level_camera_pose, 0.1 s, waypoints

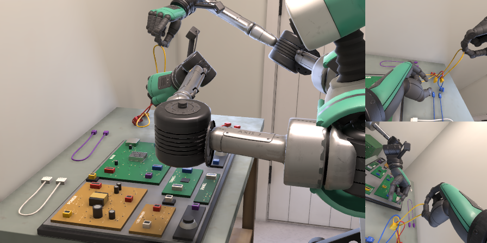R -63 275 1426, -34 88 -34, -40 -46 -79, 0, tips 18 41 107, 20 54 108, 6 45 63, -10 43 56, -22 42 50. L -38 380 1340, 14 58 81, 99 -7 -13, 9, tips 15 -30 124, 15 -64 125, 6 -44 74, -10 -40 66, -22 -39 60. Base. Camera 514, 0 32 95, 100 0 0
R484569606466588466460454421000t500500500i500500500m500500500r500500500l500500500 L491595585514558581599493487009t500500500i500500500m500500500r500500500l500500500 B500500500

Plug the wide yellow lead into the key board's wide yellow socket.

Rt501508495i501493496l501499501 L489596591513553584599493489009t501500500i500499500m500500499r500499500l501500500
